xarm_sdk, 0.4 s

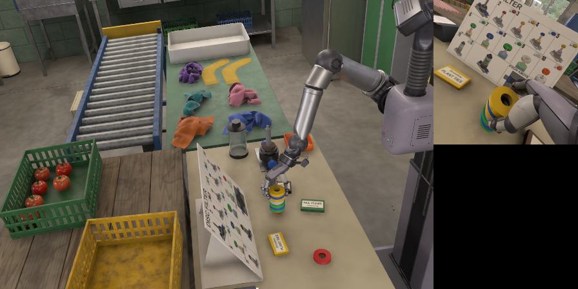R 528 48 80, 0 37 -93, 100 0 0, 50, tips 13 8 105, 20 70 105, 5 71 106, -8 36 47. Base. Camera 750 1170 1093, -2 -83 -56, -99 10 -10
arm.set_servo_cartesian([528.0, 47.7, 80.1, 179.8, -22.0, 90.2])
arm.set_gripper_position(527)
arm.move_thumb(13.2, 7.8, 104.6)
arm.move_index(20.4, 70.1, 105.4)
arm.move_middle(5.1, 70.6, 105.6)
arm.move_ring(-8.5, 36.3, 46.7)
base.move(0.0, 0.0, 0.0)

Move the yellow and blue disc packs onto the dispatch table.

arm.set_servo_cartesian([528.1, 47.8, 79.4, 179.8, -22.0, 90.3])
arm.set_gripper_position(666)
arm.move_thumb(13.2, -0.6, 104.6)
arm.move_index(20.4, 79.2, 105.4)
arm.move_middle(5.1, 79.8, 105.6)
arm.move_ring(-8.5, 35.8, 48.7)
base.move(0.1, -0.1, 0.0)
